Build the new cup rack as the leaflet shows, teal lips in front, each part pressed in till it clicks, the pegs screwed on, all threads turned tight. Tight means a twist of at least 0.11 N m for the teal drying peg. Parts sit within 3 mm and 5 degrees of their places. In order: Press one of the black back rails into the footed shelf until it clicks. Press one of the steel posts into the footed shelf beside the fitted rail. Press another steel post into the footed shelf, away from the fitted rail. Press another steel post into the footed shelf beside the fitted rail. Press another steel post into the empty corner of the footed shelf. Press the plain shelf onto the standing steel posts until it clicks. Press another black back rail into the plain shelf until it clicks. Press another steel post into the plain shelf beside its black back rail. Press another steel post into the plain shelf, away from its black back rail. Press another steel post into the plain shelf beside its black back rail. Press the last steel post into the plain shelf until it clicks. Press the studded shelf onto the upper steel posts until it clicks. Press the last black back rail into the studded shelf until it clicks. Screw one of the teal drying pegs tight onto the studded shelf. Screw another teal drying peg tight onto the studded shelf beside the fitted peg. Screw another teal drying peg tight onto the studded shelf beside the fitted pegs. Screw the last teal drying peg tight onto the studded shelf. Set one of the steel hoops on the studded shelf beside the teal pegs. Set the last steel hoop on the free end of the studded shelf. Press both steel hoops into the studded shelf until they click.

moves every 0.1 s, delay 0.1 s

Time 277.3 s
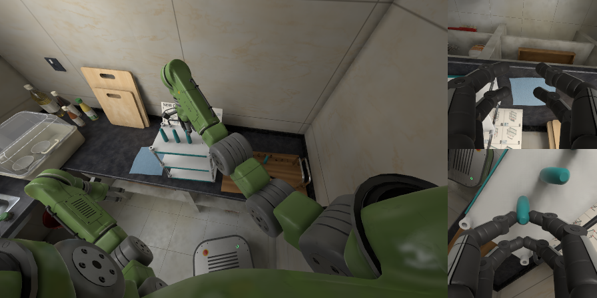C555 R471624367500600499451501587010t518488647i518514647m482506644r482495644e513587308 L387662307502597522401500512032t518524646i518476647m482476646r482524646e444622247

R502499491500550500500
R501499492500542500500
R501500495500525500500
hold
hold
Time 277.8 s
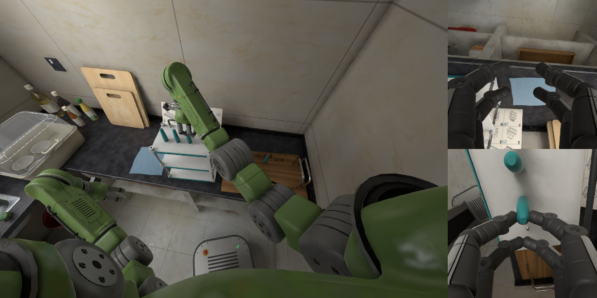C555 R471624364500600500528500596010t518488647i518514647m482506644r482495644e514590306 L387662307502597522401500512032t518524646i518476647m482476646r482524646e444622247

R502499499499500500500
hold
hold
Rt500512495i499483493m500491496r500509496
R502499499501496500500t500504499i500494499m500497499r500503499
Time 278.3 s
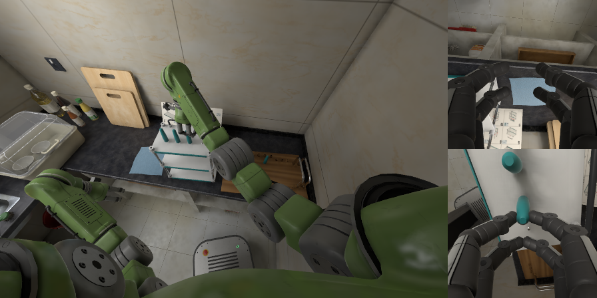C555 R471624364500600499529501596010t518488647i518514647m482506644r482495644e514589306 L387662307502597522401500512032t518524646i518476647m482476646r482524646e444622247

R502498502501483500500t500499500i500501500m500501500r500499500
R502497504500468500500t500499500i500501500m500501500r500499500
R502495506500454500500t500498500i500502500m500502500r500498500
R500494507500446501500i500502500m500502500r500498500
R498494507500443501500t500495499i500504499m500506500r500494500
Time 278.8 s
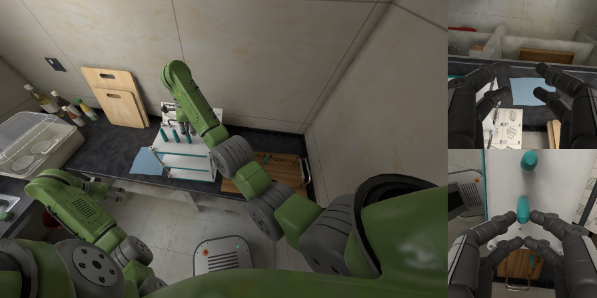C555 R471624366500600499488501599015t518486647i518517648m482508644r482493644e514586307 L386662307502597523401500512032t518524646i518476647m482476646r482524646e443622247

R497495506500442500500i500502499m500507501r500492501
R496496505500442500500m500507502r500492502
R494496504500442501500t500499500m500505502r500494502
R493497502500442501500r500496502
R493498501501442501500m500502501r500497501e495494503
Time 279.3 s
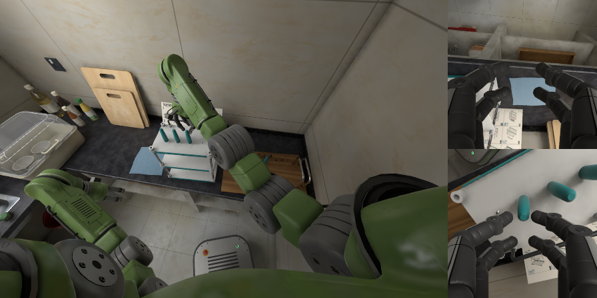C555 R469622369500600499409501541022t518481646i518519647m482516646r482485646e512578309 L386662307502597523401500512032t518524646i518476647m482476646r482524646e444622247

R493499499501443500500e494499502
R493499497500442500500e494500501
R493498495500442500500e495499499
R494499493500442501500e497499498
R496499492500442501500e498501497
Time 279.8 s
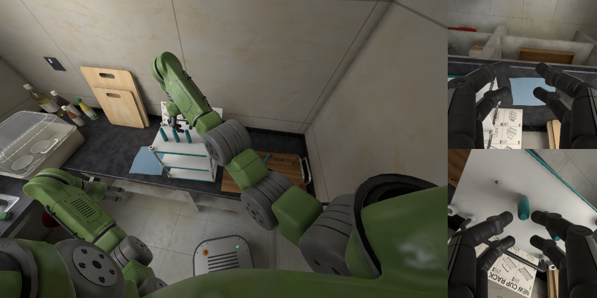C555 R464620369501600500419500441022t518481647i518519647m482518647r482482647e510575309 L387661307502597522401500512032t518524646i518476647m482476646r482524646e444622247

R498499491500442500500e498502497
R499500490500442500500e499502496
R500499490500442500500e501502495
R503500490500442500500e502503495
R504499490500442500500e503504495
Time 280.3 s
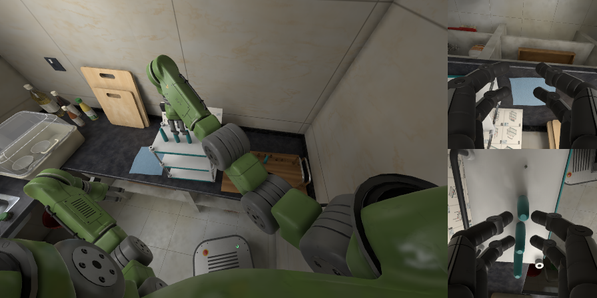C555 R462621365500600500510500400022t518481647i518519647m482518647r482482647e509576307 L387661307502597522401500512032t518524646i518476647m482476646r482524646e444622247

R506499491500442500500e504504495
R508499492500442500500e505502495 Le499501501
R509499494500442500500e506502497
R510500495500442500500e506503498
R510501497500442500500e505504499
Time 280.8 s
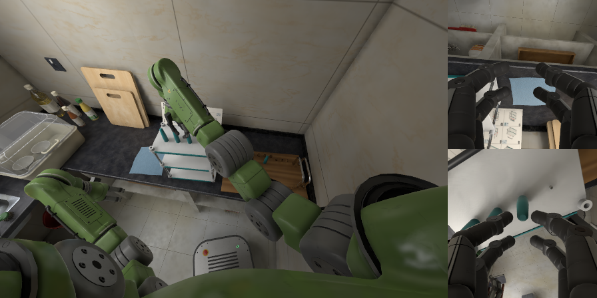C555 R465621362500600500591500458022t518481647i518519647m482518647r482482647e512578303 L386662307502597523401500512032t518524646i518476647m482476646r482524646e443622247

R510502498499442500500e505503501
R510503500499442500500e505500500 Le499501501
R510504503500443500500e505501502
R508505503500449500500
R506504503500457500500
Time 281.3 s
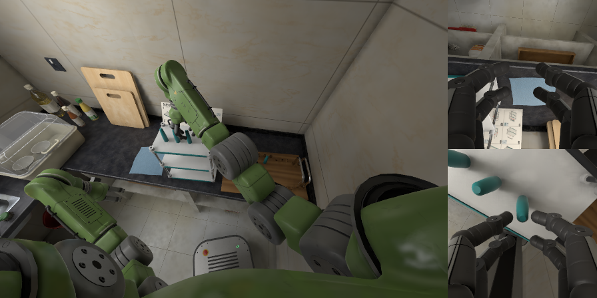C555 R469622362500600500582500557022t518481647i518519647m482518647r482482647e515580302 L386662307502597522401500512032t518524646i518476647m482476646r482524646e443623247

R504501501500475500500
R503500500500491500500
hold
hold
Rt500503500i500497500m500497500r500503500
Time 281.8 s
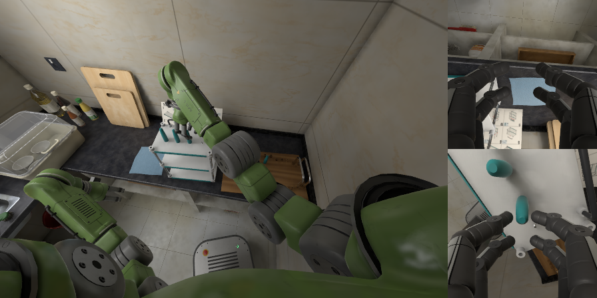C555 R470623363500600500553500585022t518481647i518519647m482518647r482482647e516578303 L386661307502597522401500512032t518524646i518476647m482476646r482524646e443623247

R501500498500501500500t500505500i500495500m500495500r500505500
R501500498500502500500t500505500i500495500r500505500
R501499498500502501500t500505500i500494500m500495500r500505500
R501499499500503501500t500503499i500495498m500496498r500505498
R501499498500506500500t500507496i500487494m500489495r500511495
R499499497500519500500t500512494i500480491m500484492r500516492
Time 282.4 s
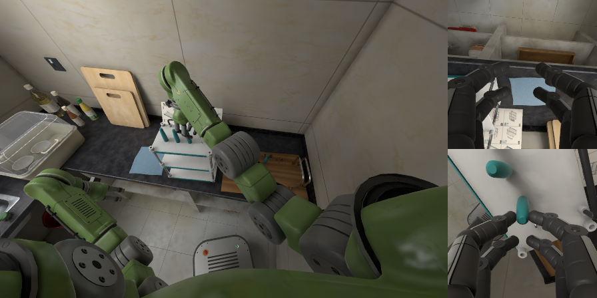C555 R470624363500600500556501583013t518486647i518515647m482512646r482488646e516579302 L386661307502597522401500512032t518524646i518476647m482476646r482524646e443623247

R497499495500535500500t500513494i500481491m500486493r500514493
R495499494501549500500t500513494i500480491m500488494r500512494
R493499495501557500500m500489495
R492499497500561500500r500511495e492506504
R492499499500562500500e492500505
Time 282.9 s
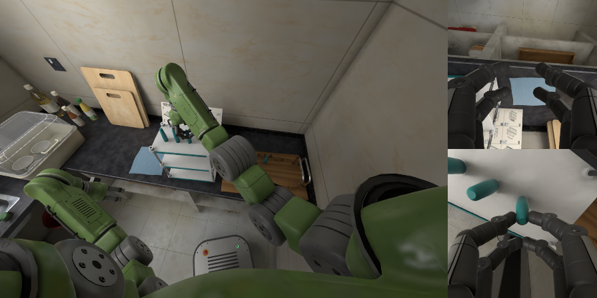C555 R468624361500600500595500531010t518487646i518513646m482506643r482494643e514583302 L386661307502597522401500512032t518524646i518476647m482476646r482524646e443623247

R492499502500562500500e493496504
R493499504500562500500e493495504
R494498505501562500500e493499507 Le499499501
R496499507501562500500e494501508
R498499508501562500500
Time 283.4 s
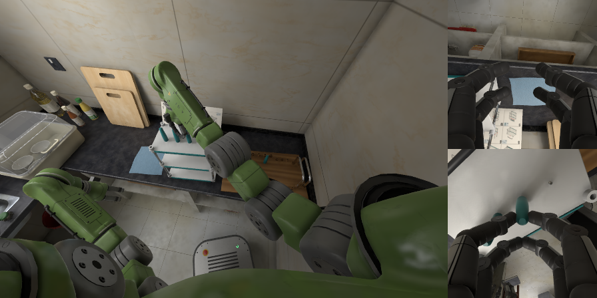C555 R463623363501600500570500428010t518487646i518514646m482506643r482494643e510582305 L386661307502597522401500512032t518524646i518476647m482476646r482524646e443622247

R500498509500562500500e496500509 Le499499501
R502499509501562500500
R504499509501562500500e499499506
R506498508501562500500e501497505
R508499507500562501500e502498505
